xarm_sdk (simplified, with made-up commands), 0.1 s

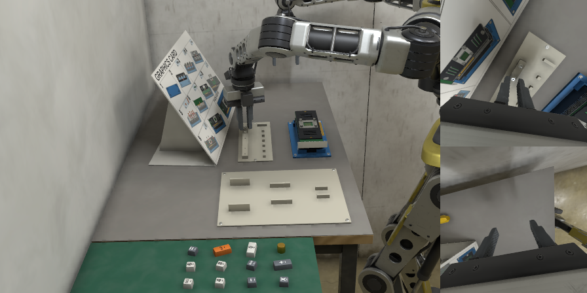R 560 -214 121, 0 0 -100, -88 -48 0, 67. L 529 140 42, 0 0 -100, -72 -70 0, 16. Base. Camera -186 1391 722, 48 -75 -46, -86 -51 -7
right.set_servo_cartesian([560.0, -214.5, 121.3, -179.8, 0.0, -61.6])
right.set_gripper_position(514)
left.set_servo_cartesian([529.1, 139.6, 41.9, -179.8, 0.2, -45.7])
left.set_gripper_position(121)
base.move(0.0, 0.0, 0.0)

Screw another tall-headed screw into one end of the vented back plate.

right.set_servo_cartesian([559.9, -214.5, 121.2, -179.8, 0.1, -61.6])
left.set_servo_cartesian([530.1, 139.5, 27.9, -179.9, 0.0, -45.9])
base.move(-0.1, 0.0, 0.0)
